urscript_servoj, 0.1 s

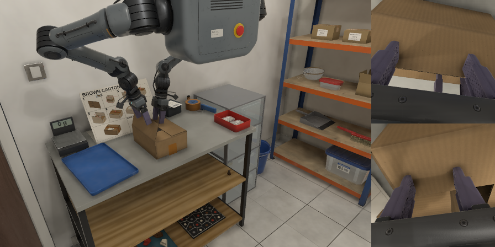R joints 70 6 -115 80 -48 -11 68, 392 52 119, -2 22 -98, -100 -6 0, 56. L joints 73 51 -115 120 -47 -21 62, 316 168 186, 1 -25 -97, 100 6 0, 94. Torso joints 669. Base. Camera -770 594 714, 76 -47 -44, -54 -84 -3
servoj([1.2171, 0.1030, -2.0094, 1.4022, -0.8354, -0.1918, 1.1930]) # right
rq_move(102) # right
servoj([1.2781, 0.8914, -2.0017, 2.0994, -0.8127, -0.3697, 1.0823]) # left
rq_move(0) # left
set_torso([0.669])
set_base([0.000, 0.000, 0.0000])

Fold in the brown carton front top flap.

servoj([1.2091, 0.1022, -2.0126, 1.3940, -0.8177, -0.1911, 1.1810]) # right
rq_move(101) # right
servoj([1.2590, 0.7369, -2.0214, 2.0686, -0.8527, -0.4473, 1.2164]) # left
set_torso([0.667])
